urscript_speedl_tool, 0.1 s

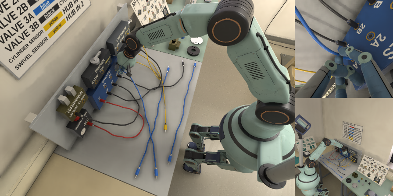R -136 679 582, -38 91 14, -86 -41 31, 19, tips 0 28 100, 10 -9 145, -7 -8 142. Base. Camera 787, 1 86 51, 100 -1 0

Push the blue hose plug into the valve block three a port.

speedl(in_tool([0.001, 0.013, 0.010, 0.00, 0.00, 0.00]), a=5)
rq_move(222)
set_thumb([0.000, 0.000, 0.000])
set_index([0.000, 0.000, 0.000])
set_middle([-0.033, 0.007, 0.003])
set_base([0.000, 0.000, 0.00])
